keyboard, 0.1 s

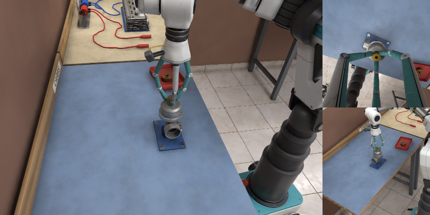R 51 486 601, 0 100 0, -4 0 100, 20, tips 0 -16 199, 15 8 199, -14 9 200. Camera 647, 3 66 75, 100 -4 0

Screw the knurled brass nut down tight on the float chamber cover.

> e8 x15
